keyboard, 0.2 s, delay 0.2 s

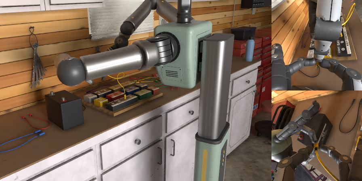R -248 403 1427, -71 68 -18, 26 49 83, 15, tips 0 -18 144, 23 99 132, 0 14 145, -23 102 130. L -268 423 1424, 28 46 84, 69 52 -51, 5, tips 0 13 128, 23 -87 141, 0 -9 130, -23 -87 141. Base. Camera 658, -1 33 94, 100 2 0

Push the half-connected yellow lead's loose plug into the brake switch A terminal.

R> x6 thumb 0 2 0 middle 0 -3 -1 L> x5
